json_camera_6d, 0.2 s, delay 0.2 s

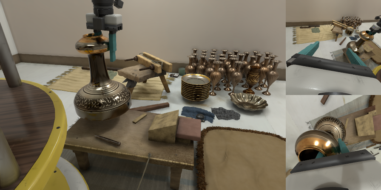R -131 -138 674, -3 88 48, 95 18 -27, 39. L -611 -265 615, 59 15 79, 72 33 -60, 110. Camera 625, -2 -89 -47
{"right": {"position": [-0.131, -0.138, 0.674], "rotation": [0.323, -0.445, 0.835, 0.946, 0.180, -0.270], "gripper": 0.039}, "left": {"position": [-0.611, -0.265, 0.615], "rotation": [0.358, -0.930, -0.085, 0.724, 0.334, -0.603], "gripper": 0.110}}

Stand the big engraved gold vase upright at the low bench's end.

{"right": {"position": [-0.143, -0.093, 0.698], "rotation": [0.321, -0.440, 0.839, 0.946, 0.196, -0.258], "gripper": 0.029}, "left": {"position": [-0.611, -0.265, 0.615], "rotation": [0.359, -0.930, -0.084, 0.724, 0.334, -0.604], "gripper": 0.110}}
